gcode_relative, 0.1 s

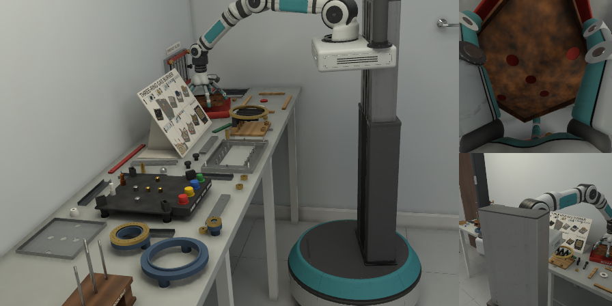R 685 -310 58, 2 0 -100, 100 7 2, 158, tips 0 -110 133, 97 -32 138, 59 85 137, -59 86 137, -99 -32 137. Base. Camera 315 2055 735, 10 -92 -37, -99 -8 -8

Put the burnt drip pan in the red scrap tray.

G91 G1 X-0.1 Y-0.2 Z-0.6
